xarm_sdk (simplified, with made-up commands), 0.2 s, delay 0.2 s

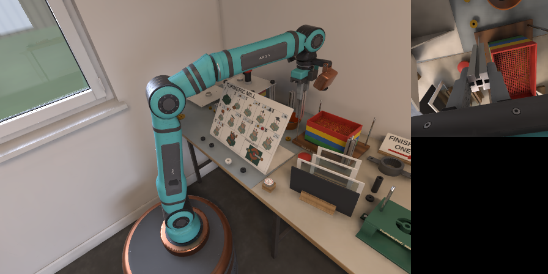R 691 -138 264, 0 0 -100, 100 9 0, 24. Base. Camera -32 -697 754, 33 73 -60, 85 -51 -15
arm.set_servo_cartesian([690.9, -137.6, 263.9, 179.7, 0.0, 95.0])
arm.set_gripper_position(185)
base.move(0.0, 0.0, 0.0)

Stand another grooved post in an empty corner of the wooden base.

arm.set_servo_cartesian([690.8, -137.1, 201.6, 179.8, 0.0, 95.0])
arm.set_gripper_position(138)
base.move(-0.1, -0.2, 0.0)
